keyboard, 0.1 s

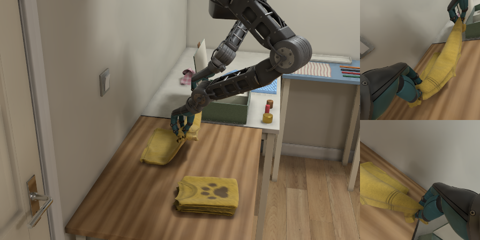R 102 797 1889, 0 100 0, -99 0 17, 0, tips 14 40 125, 22 49 125, 5 50 126, -12 47 122. L 31 796 1529, 1 100 0, 72 0 -69, 0, tips 10 -47 121, 23 -54 124, 4 -61 126, -12 -53 122. Base. Camera 965, 1 44 90, 100 -2 0

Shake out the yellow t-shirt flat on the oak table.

R> a1 L> a1
